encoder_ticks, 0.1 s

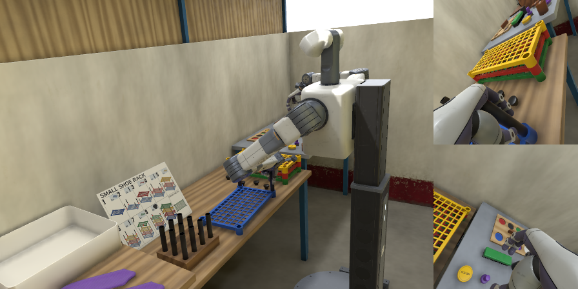R joints 14 95 -17 79 96 -51 -1, 496 -659 371, 0 0 -100, 98 -20 0, 60, tips 15 9 124, 24 84 125, 6 84 125, -10 40 66, -21 39 60. L joints 52 11 -100 98 8 -54 66, 409 -152 97, 12 -12 -99, -68 71 -17, 18, tips 15 -28 125, 24 -60 126, 7 -62 126, -10 -40 66, -21 -39 60. Torso joints 706. Base. Camera -390 1325 848, 59 -75 -30, -80 -59 -10
2202,3133,1856,2949,3142,1472,2037,60,15,9,124,24,84,125,6,84,125,-10,40,66,-21,39,60,2644,2171,905,3166,2138,1438,2799,18,15,-28,125,24,-60,126,7,-62,126,-10,-40,66,-21,-39,60,706,0,0,2048

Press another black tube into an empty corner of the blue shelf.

2202,3134,1856,2949,3143,1471,2037,60,15,9,124,24,85,125,6,85,125,-10,40,65,-21,39,60,2650,2171,901,3172,2138,1430,2809,2,15,-37,123,23,-57,124,7,-57,124,-10,-40,65,-21,-39,59,706,0,0,2048
